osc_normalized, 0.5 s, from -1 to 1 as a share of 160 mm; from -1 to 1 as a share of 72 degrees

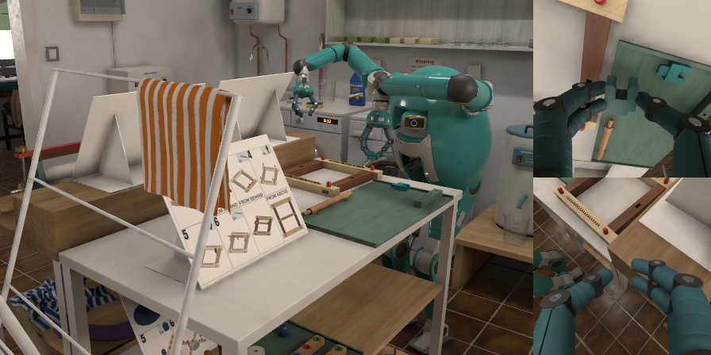R 364 -379 193, 33 57 -75, 87 -50 0, 20, tips 0 -19 145, 12 18 146, -12 18 146. L 426 87 124, 17 8 -98, -44 90 0, 31, tips 0 24 144, 12 -24 146, -12 -25 146. Base. Camera 1800 1362 577, -55 -78 -29, -82 58 0

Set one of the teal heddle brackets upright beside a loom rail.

[0.000, 0.000, 0.000, 0.000, 0.000, 0.000, 0.68, 0.000, 0.000, 0.000, 0.000, 0.000, 0.000, 0.000, 0.000, 0.000, 0.140, -0.300, 0.025, -0.136, 0.151, 0.379, 0.75, 0.000, 0.000, 0.000, 0.000, 0.000, 0.000, 0.000, 0.000, 0.000, 0.000, 0.000, 0.000]
